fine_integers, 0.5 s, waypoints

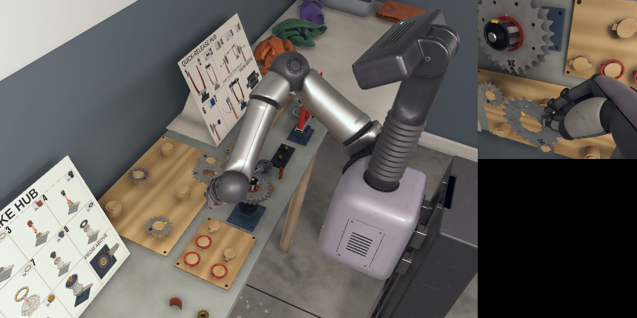R 427 -49 972, 70 -68 -21, -17 13 -98, 0, tips 13 35 104, 20 43 105, 5 43 105, -8 36 46. Base. Camera 70 747 1816, 26 -71 -66, -90 -43 10
42653,-4909,97219,-8576,19535,-15978,0,1317,3490,10401,1991,4321,10520,477,4286,10451,-833,3649,4645,0,0,0

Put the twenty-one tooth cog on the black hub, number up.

35968,-7894,98033,-4801,22169,-18418,0,1708,6534,8657,1579,2698,9715,382,2821,9572,-830,3605,4681,2,-5,0
